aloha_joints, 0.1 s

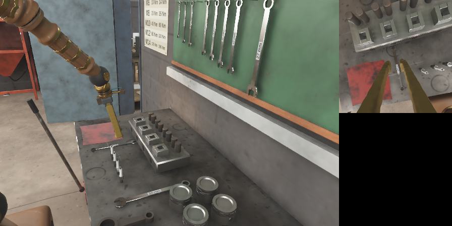R joints -33 6 127 -10 35 -132, 558 313 91, 22 3 -97, -11 -99 -5, 36. Camera 345 -759 689, 39 82 -41, 91 -42 4
[-0.578, 0.111, 2.221, -0.173, 0.613, -2.311, 0.26]

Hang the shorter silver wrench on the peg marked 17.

[-0.571, 0.168, 2.214, -0.146, 0.627, -2.411, 0.26]
